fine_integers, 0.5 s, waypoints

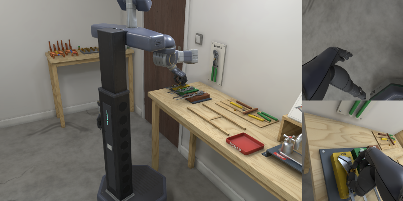R 517 27 896, 1 -1 -100, 52 -86 1, 3, tips 17 34 106, 18 58 107, 6 45 62, -10 43 56, -22 42 51. L 108 469 495, -9 -47 -88, -15 -87 48, 96, tips 15 12 123, 21 -106 124, 4 -106 125, -13 -107 122, -28 -104 102. Base. Camera -947 -1185 1612, 63 66 -41, 72 -69 0
51708,2684,89587,30161,8422,198,259,1746,3409,10576,1833,5827,10736,642,4508,6250,-987,4333,5554,-2187,4208,5058,10753,46888,49531,26342,-2247,-704,9600,1506,1204,12307,2109,-10568,12423,399,-10621,12529,-1253,-10689,12155,-2813,-10438,10222,0,0,0

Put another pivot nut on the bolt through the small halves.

51680,2445,89719,28116,13220,233,894,1747,2908,10727,1816,6258,10776,646,4437,6329,-1001,4276,5574,-2150,4209,5057,10744,46840,49539,26343,-2244,-702,9600,1506,1204,12307,2109,-10567,12423,399,-10621,12530,-1253,-10689,12155,-2813,-10437,10222,5,5,4
